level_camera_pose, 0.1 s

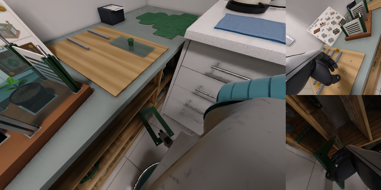R 145 706 144, 14 96 23, -53 -13 84, 32, tips 14 24 124, 23 70 125, 7 70 126. L -432 111 -297, -1 100 0, 50 0 -87, 20, tips 15 -30 124, 24 -65 125, 7 -65 125. Base. Head -47 54. Camera 1053, 0 81 59, 100 0 0
R536677286514596523447487584032t500500500i500500500m500500500 L392528176499600500550500413020t500500500i500500500m500500500 B500500500 E500500

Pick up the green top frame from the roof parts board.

R525676288513596524447486584017t504524493i498486496m499487495
